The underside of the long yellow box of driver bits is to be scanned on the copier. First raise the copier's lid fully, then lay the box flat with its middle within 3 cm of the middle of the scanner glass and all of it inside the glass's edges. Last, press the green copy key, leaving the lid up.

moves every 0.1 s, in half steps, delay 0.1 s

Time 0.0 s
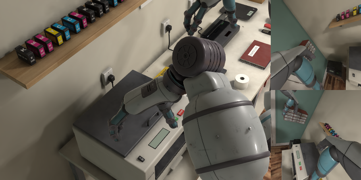C545 R554653479500600499401499486119t521486652i530630654m506630655e638677542 L499662384500600500599500514119t521514652i530370654m506370654e558665294

hold
L502506508500502500500t500497501i500503501m500504500
L503516521501506503500t500493501i500507501m500507500
L506534545501512506500t500490501i500510501m500510500
L509548563501518506500t500489500i500511500m500511500
L510560579501520506500t500490500i500510500m500511500
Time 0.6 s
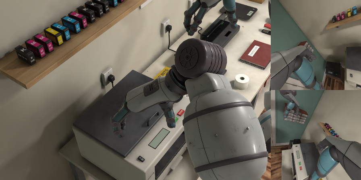C545 R554653479500600500401499486119t521486652i530630654m506630655e638677542 L500668392497600500600503506103t522503653i530381655m506380654e555667295

L512566587503522507500t500490500i500510500m500511500
L513568590504524508500t500489500i500510500m500511500
L514568588503526509500t500488500i500511500m500511500
L512568587503524507500t500488500i500511500m500512500
L514568588503524507500t500489500i500511500m500512500
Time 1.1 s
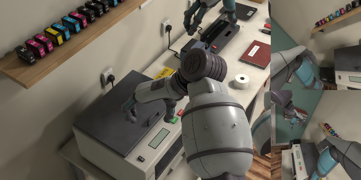C545 R554653479500600500401500486119t521486652i530630654m506630655e638677542 L503684414491600503599509486069t522487653i530398655m506397654e546674301

L513568590503524507500t500490500i500511500m500512500e469526532
L513568590503524509500t500491500i500511500m500511500e471526533
L512568587503524509500t500491500i500507500m500506500e468530538
L514568588504526508500t500491500i500506500m500505500e466534537
L512568587504526508500t500499500m500501500
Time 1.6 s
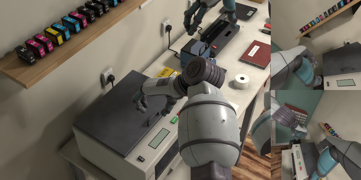C545 R554653479500600500401499486119t521486652i530630654m506630655e638677542 L506701437485599507593517466041t522473653i530411655m506411654e538680311

L511570589504524508500t501491498i500510498m500506499
L511570589503524509500t499500500i500502500m500503500
L511568589502524508500t500499500i500502500m500501500
L510572583503522507500t500492499i500504499m500502499
L505578575503520507500t500499500i500498500m500499500
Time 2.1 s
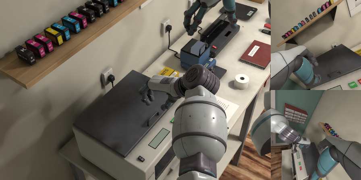C545 R554653479500600500401500486119t521486652i530630654m506630655e638677542 L509719460481597512582523448032t522469653i530417654m506415654e531689324

L495588559504516505500
L486592539m500499501
L484582521t500503501
L486562510502500501500
L492536504
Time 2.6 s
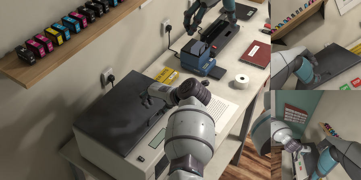C545 R554653479500600500401500486119t521486652i530630654m506630655e638677542 L507739469479597515578526442034t521469653i530415654m506415655e525701330

hold
L500502500
hold
hold
L496514502t500497500i500502500m500502500
L494528506t500494500i500505500m500505500
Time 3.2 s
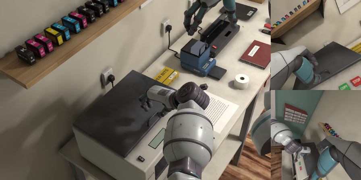C545 R554653479500600500401500486119t521486652i530630654m506630655e638677542 L506741469479597516578526443035t521470653i530415654m506415655e524702330

L492542509t500494500m500505500
L491548511t500495500i500505500m500505500
L492546509t500495500i500505500m500505500
L494536506i500505500m500504500
L496520502t500494498i500503499m500502499
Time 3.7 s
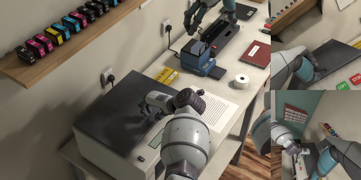C545 R554653479500600500401500486119t521486652i530630654m506630655e638677542 L504751472479597516578526443019t522462654i530422655m506422655e522708332

Lt500499500i500501500m500501500
Lm500501500
hold
Lt500499500
Lt500499500i500503500m500503500
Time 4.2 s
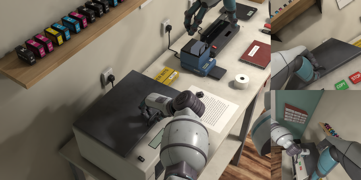C545 R554653479500600500401499486119t521486652i530630654m506630655e638677542 L504753472479597516578526443016t521461654i530424655m506424654e522708332

Li500505500m500505500
Li500505500m500505500
Li500505500m500505500
Li500505500m500505500
Li500505500m500505500
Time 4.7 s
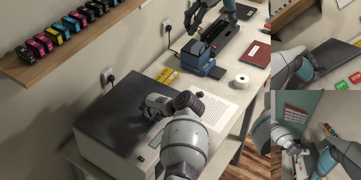C545 R554653479500600500401499486119t521486652i530630654m506630655e638677542 L504753472479597516578526443010t521461654i530430655m506430655e522708332

Lt500498500m500502500
Lt501492498i500503498m500501499
hold
Li500501499
L496494502
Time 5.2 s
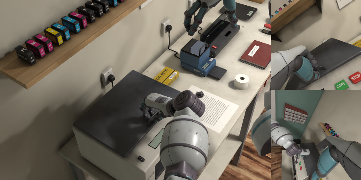C545 R554653479500600500401499486119t521486652i530630654m506630655e638677542 L504753472479597515578526443005t521459653i530434653m506434654e522708332

L494480506498500499500
L489460509t500494499i500502500
L485436512498500496500t500494499m500501500
L481418514498500496500t501490497i500502499e522438514
L473408518496500495500t501487497i500502499e542394520
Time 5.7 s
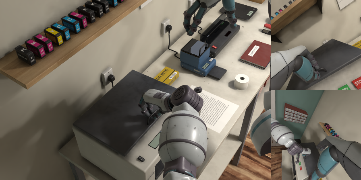C545 R554653479500600500401500486119t521486652i530630654m506630655e638677542 L502745473482597514578523442006t521461654i530435654m506434654e524702335

L467406524496500495500t501486496i500502499m500501499e549388527
L461406530496500495500i500502499m500501499e540418538
L456414534497500493500t501486496i500503499e536436543
L450418536497500493500t501485496i500504499m500501500e531450551
L446424539496500495500t502484496i500504499
